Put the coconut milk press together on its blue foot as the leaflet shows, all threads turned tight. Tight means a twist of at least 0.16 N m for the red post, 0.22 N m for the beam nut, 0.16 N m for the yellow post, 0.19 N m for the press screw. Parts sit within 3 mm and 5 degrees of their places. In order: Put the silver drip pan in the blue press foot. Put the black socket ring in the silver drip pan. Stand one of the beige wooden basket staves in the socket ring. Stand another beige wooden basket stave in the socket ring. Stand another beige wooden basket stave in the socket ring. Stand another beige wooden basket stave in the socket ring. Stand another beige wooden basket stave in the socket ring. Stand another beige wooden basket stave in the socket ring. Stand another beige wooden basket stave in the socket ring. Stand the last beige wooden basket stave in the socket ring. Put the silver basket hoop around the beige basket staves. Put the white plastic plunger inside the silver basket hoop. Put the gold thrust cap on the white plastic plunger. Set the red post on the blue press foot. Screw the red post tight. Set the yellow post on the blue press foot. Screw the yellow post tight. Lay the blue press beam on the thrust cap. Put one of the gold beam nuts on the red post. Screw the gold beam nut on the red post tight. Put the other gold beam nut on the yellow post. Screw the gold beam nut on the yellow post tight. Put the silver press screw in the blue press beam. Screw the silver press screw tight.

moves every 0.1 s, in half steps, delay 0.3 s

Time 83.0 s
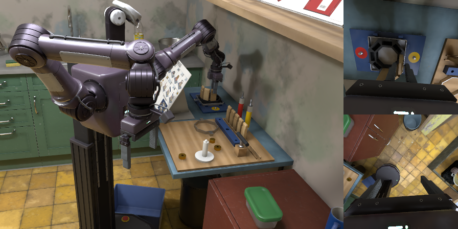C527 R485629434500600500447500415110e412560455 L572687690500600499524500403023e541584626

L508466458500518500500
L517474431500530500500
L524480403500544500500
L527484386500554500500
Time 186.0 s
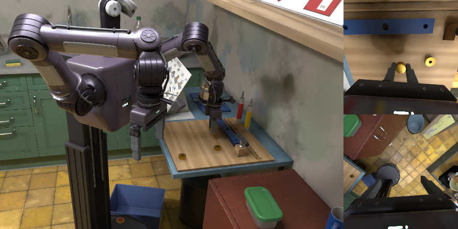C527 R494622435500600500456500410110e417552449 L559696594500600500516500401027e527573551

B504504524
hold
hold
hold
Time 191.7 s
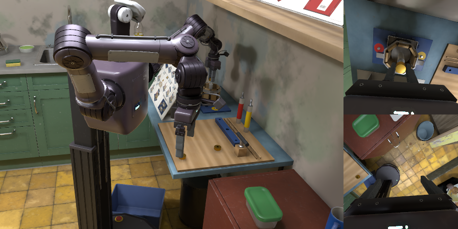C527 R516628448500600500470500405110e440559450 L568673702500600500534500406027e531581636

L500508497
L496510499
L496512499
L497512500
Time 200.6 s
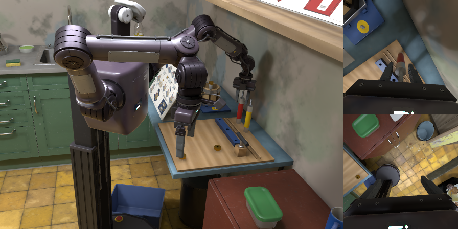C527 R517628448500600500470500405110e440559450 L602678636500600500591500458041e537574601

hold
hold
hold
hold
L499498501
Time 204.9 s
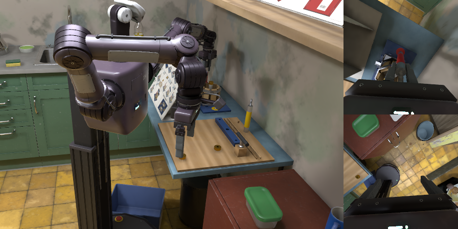C527 R517628448500600500470500405110e440559450 L562669729501600500582499558025e515588658

L497494497
hold
hold
hold
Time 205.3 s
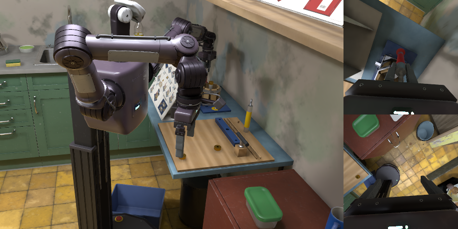C527 R516628448500600500470500405110e440559450 L562669729501600500582499558025e516588658

hold
hold
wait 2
L497496497
L496496496
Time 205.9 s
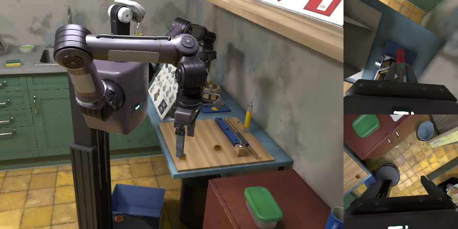C527 R516628448500600500470500405110e440559450 L562670729501600500582499558025e516588658

hold
L497494497
hold
hold
L497508497
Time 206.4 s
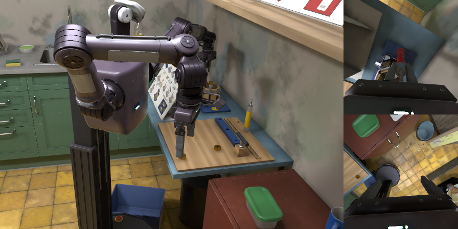C527 R516628448500600500470500405110e440559450 L562669729501600500582499558025e516588657

L497522497
L496522499
L497512500
L499506499
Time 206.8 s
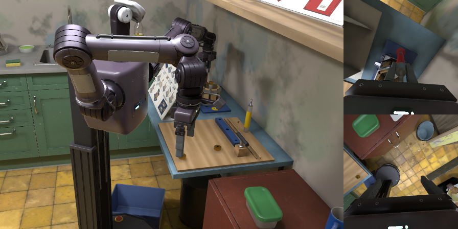C527 R516628448500600500470500405110e440559450 L562671729501600500582499558025e516588658

L497506497
L496504496
hold
hold
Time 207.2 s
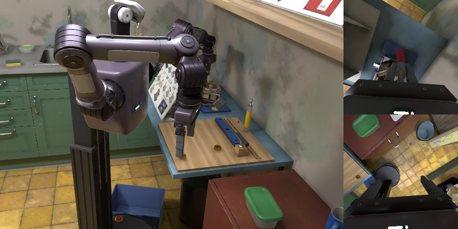C527 R516628448500600500470500405110e440559450 L562675729501600500582499558025e517590658

L497500497500546500500
L497498497500594500500
L497498497500608500500
L497498497500610500500e503538514
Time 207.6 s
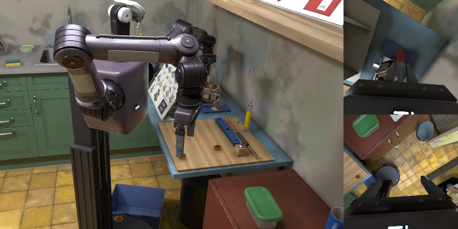C527 R516628448500600500470500405110e440559450 L562675729501600500584499554025e517590658

L497498497500610500500
L497498497501608499500
L497498497501608499500
L499498496501608499500e489546520
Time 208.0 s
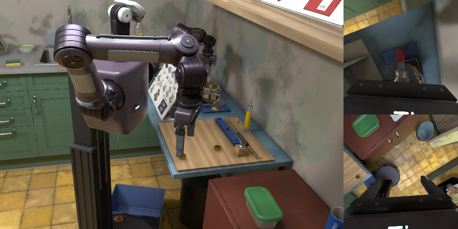C527 R516628448500600500470500405110e440559450 L563675729500600499596500474025e517596660

L499498496501608499500
L497498497500608500500
L497498497500608500500e496514504
L499498496500610500500
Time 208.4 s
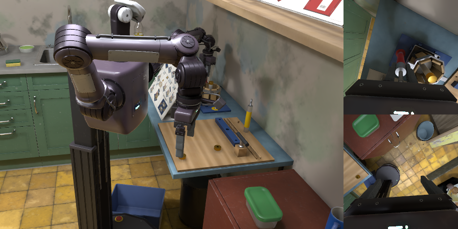C527 R516628448500600500470500405110e440559450 L563675729500600500545500411025e515605664

L499498496499610499500e503500500
L497498494499608499500
L497498494500608500500e503498497
L496498496499610499500e501496499
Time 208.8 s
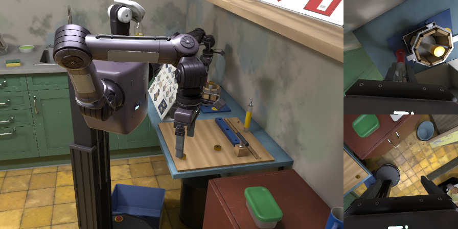C527 R516628448500600500470500405110e440559450 L563675729499600500463500407025e514609666

L496498496500608500500e503496497
L496498496500608500500e501500499
L496498496500610500500e501500499
L496498496500610500500e503496497
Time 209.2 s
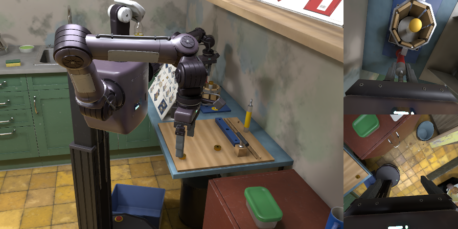C527 R516628448500600500470500405110e440559450 L563675729500600500406500466025e514608666

L496498496500610500500e503496497
L496498496500608500500e500502500
L496498496500608500500e499504501
L496498496500602500500
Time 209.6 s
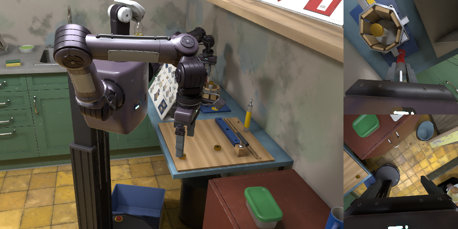C527 R516628448500600500470500405110e440559450 L562676729500600501412500547025e515608665

L496498496500564500500
hold
hold
hold
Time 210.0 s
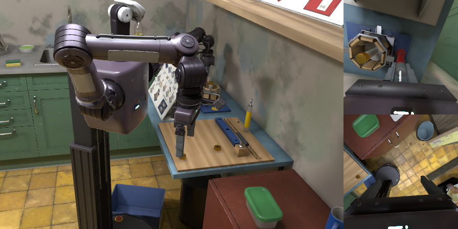C527 R516628448500600500470500405110e440559450 L562676729500600500470500595025e514609666

L496500496500500500511
hold
hold
hold
L497498497500472500500
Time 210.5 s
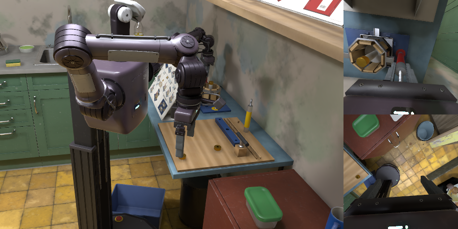C527 R516628448500600500470500405110e440559449 L562676729500600501474500597025e514610666

L496498499500426500500
L497496497500398500500
L497494497500390500500
L499494499500388500500
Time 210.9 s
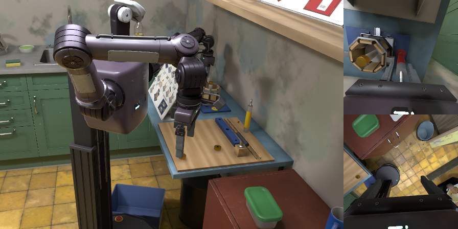C527 R516628448500600500470500405110e440559450 L562676728500600500465500594036e514609666

L497496497500388500500
L496498499500390500500
L497498500501390499500
L499496499501388499500
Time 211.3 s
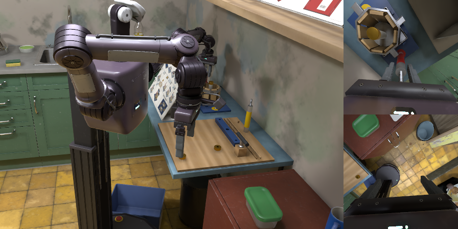C527 R516628448500600500470500405110e440559450 L563676729500600500408500538036e517602663

L499496499500388500500
L497496497500390500500
L496498499500390500500
L497498500501390499500
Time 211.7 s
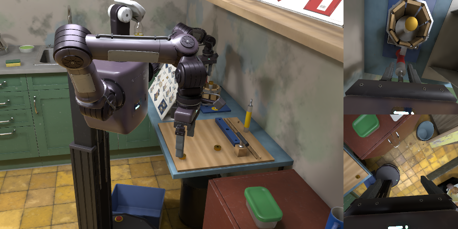C527 R516628448500600500470500405110e440559450 L563676729500600500411500454036e518595659

L496498499501390499500
L497496497500388500500
L499496499500388500500
L499498499501390501500
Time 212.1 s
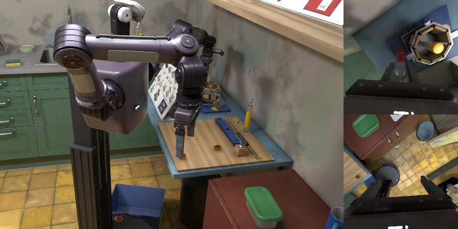C527 R516628448500600500470500405110e440559450 L562676729500600500476500403036e517590658

L497498500501390501500
L496496499500390500500
L496496499500388500500
L496498499500388500500
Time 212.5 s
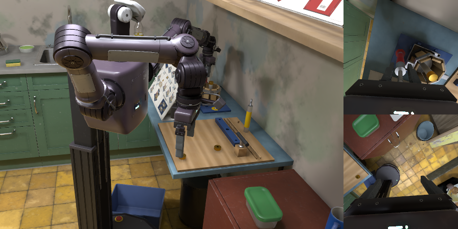C527 R516628448500600500470500405110e440559450 L563675729500600500559500419036e515588658

L499498499500388500500
L499498499500390500500
L496498499501390501500
L494498497501416501500e506522506
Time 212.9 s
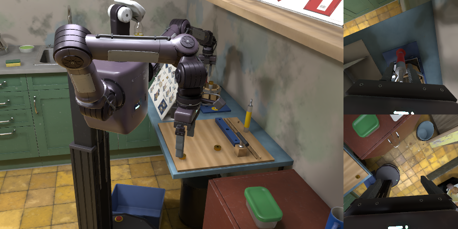C527 R516628448500600500470500405110e440559450 L562675729500600500600500492036e514589659

L496498499500460500500
L496498499
hold
hold
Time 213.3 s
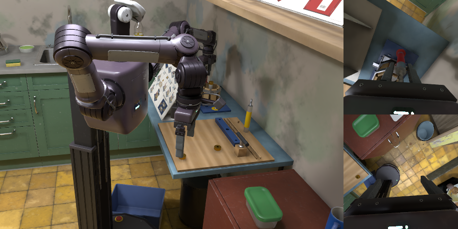C527 R516628448500600500470500405110e440559450 L563675729500600500576500565036e514592661

L497496497500502500478
hold
hold
hold
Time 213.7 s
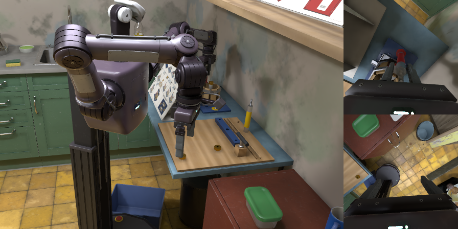C527 R516628448500600500470500405110e440559450 L562675729500600500573500568036e514593661

hold
hold
L496498499500526500500
L496498499500574500500
L496498499500604500500
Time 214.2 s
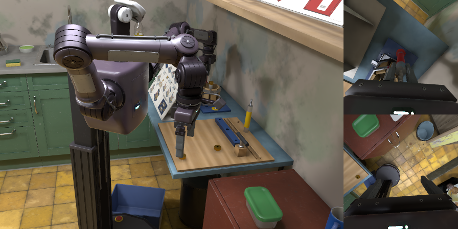C527 R516628448500600500470500405110e440559450 L563675729500600500574500568025e514593661

L497498497500612500500
L497498497500614500500
L497498497500616500500
L497498497500614500500
